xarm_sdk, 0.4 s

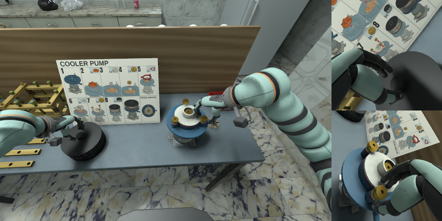R 431 -152 181, 0 0 -100, 67 74 0, 35, tips 12 15 104, 21 63 105, 5 63 105. L 437 327 98, 0 0 -100, -99 16 0, 36, tips 13 -15 105, 20 -63 106, 5 -63 105. Base. Head -2 41. Camera 149 -3 551, 65 -3 -76, -4 -100 1
right.set_servo_cartesian([431.3, -152.5, 181.2, 180.0, 0.1, 137.8])
right.set_gripper_position(370)
right.move_thumb(11.5, 15.0, 104.3)
right.move_index(20.8, 62.9, 105.0)
right.move_middle(5.3, 62.5, 105.0)
left.set_servo_cartesian([437.1, 326.9, 98.4, 179.9, -0.3, -99.5])
left.set_gripper_position(377)
left.move_thumb(12.6, -15.0, 104.8)
left.move_index(20.1, -63.3, 105.6)
left.move_middle(5.3, -63.4, 104.8)
base.move(0.0, 0.0, 0.0)
head.move(-2.3, 41.1)

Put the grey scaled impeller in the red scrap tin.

right.set_servo_cartesian([461.4, -185.7, 204.5, 180.1, 0.1, 148.8])
right.set_gripper_position(299)
right.move_thumb(13.1, 17.6, 104.5)
right.move_index(20.4, 60.5, 105.5)
right.move_middle(5.2, 61.5, 105.0)
left.set_servo_cartesian([440.0, 328.5, 79.6, 180.3, 0.1, -99.5])
left.set_gripper_position(314)
left.move_thumb(12.6, -20.0, 104.8)
left.move_index(20.1, -58.2, 105.6)
left.move_middle(5.3, -59.5, 105.8)
